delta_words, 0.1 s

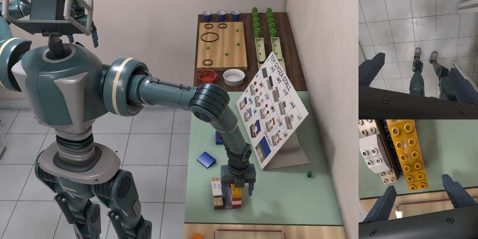R 129 1170 954, -1 100 1, 100 1 4, 80. L -458 904 1571, 0 100 0, 93 0 -38, 110. Base. Camera 1257, -4 65 76, 100 6 0

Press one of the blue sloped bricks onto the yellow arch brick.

R left 6 up 32 away 14 cw 3 L right 0 B500500500
